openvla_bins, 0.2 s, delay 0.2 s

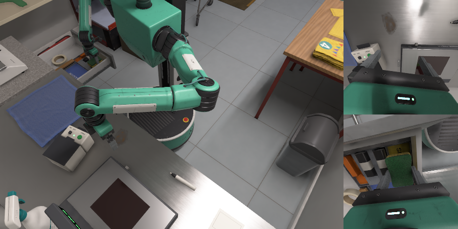R -572 -401 1678, 1 56 83, 77 53 -37, 58. L -245 80 836, 1 56 83, 67 61 -42, 110. Base. Camera 1229, -1 -56 -83

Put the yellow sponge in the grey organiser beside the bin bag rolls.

128 128 128 128 128 128 133 128 128 128 128 128 128 255 128 128 128
